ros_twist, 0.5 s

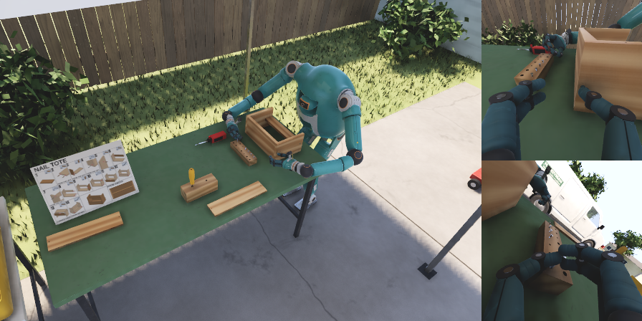R 608 -94 65, 26 97 -4, 69 -15 71, 0, tips 0 -9 129, 12 4 130, -12 5 130. L 521 170 74, 11 -96 -25, -99 -10 -4, 50, tips 0 34 145, 12 -33 146, -12 -33 146. Base. Camera 1548 1187 1359, -44 -58 -68, -82 56 5

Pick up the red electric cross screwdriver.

right_twist: {linear: {x: 0.000, y: 0.000, z: 0.000}, angular: {x: 0.00, y: 0.00, z: 0.00}}
right_gripper: {position: 0.015}
right_thumb: {thumb_x: 0.000, thumb_y: -0.013, thumb_z: 0.000}
right_index: {index_x: 0.000, index_y: 0.019, index_z: 0.001}
right_middle: {middle_x: 0.000, middle_y: 0.018, middle_z: 0.000}
left_twist: {linear: {x: 0.000, y: 0.000, z: 0.000}, angular: {x: 0.00, y: 0.00, z: 0.00}}
left_gripper: {position: 0.051}
left_thumb: {thumb_x: 0.000, thumb_y: 0.000, thumb_z: 0.000}
left_index: {index_x: 0.000, index_y: 0.000, index_z: 0.000}
left_middle: {middle_x: 0.000, middle_y: 0.000, middle_z: 0.000}
cmd_vel: {linear: {x: 0.000, y: 0.000}, angular: {z: 0.000}}
